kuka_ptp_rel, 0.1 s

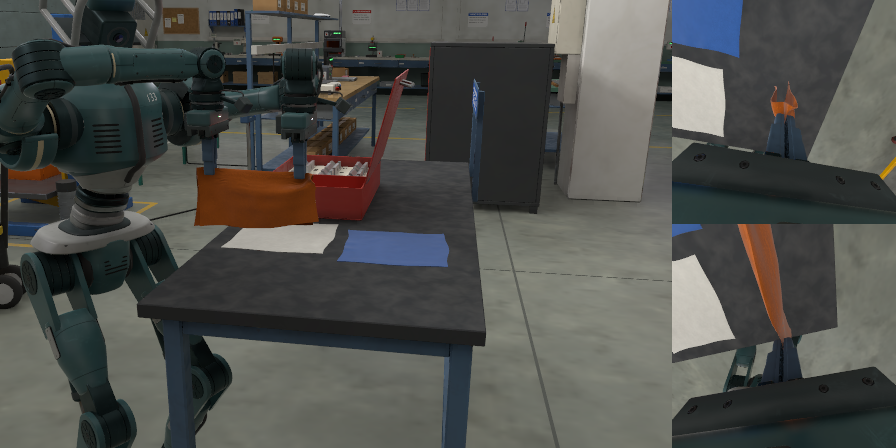R joints 115 14 -94 97 -65 89 -128, 387 8 236, 0 0 -100, 50 -87 0, 2. L joints 99 20 -79 68 93 -106 80, 546 106 235, 0 0 -100, 50 -87 0, 2. Torso joints 385. Base. Camera 1426 -827 503, -62 73 -28, 76 65 1

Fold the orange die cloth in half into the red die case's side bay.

R: PTP_REL {A1 -0.03, A2 -0.03, A3 -0.02, A4 -0.09, A5 -0.01, A6 0.01, A7 -0.06}
R: GRIP(0.0)
L: PTP_REL {A1 -0.02, A2 -0.04, A3 -0.02, A4 -0.12, A5 -0.02, A6 0.02, A7 -0.08}
L: GRIP(0.0)
SET_base({forward -2.4, left 5.6, turn_left 0.00})
